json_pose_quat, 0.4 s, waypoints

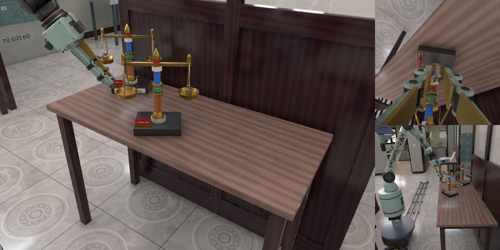R 699 49 964, 27 -52 -81, 89 46 1, 22. Base. Camera -105 -638 1365, 79 36 -50, 42 -91 2
{"arm": {"position": [0.699, 0.049, 0.964], "rotation": [0.265, 0.497, 0.811, -0.158], "gripper": 0.022}, "base": [0.000, 0.000, 0.000]}

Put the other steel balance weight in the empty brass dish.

{"arm": {"position": [0.701, 0.036, 0.959], "rotation": [0.261, 0.498, 0.811, -0.162], "gripper": 0.018}}
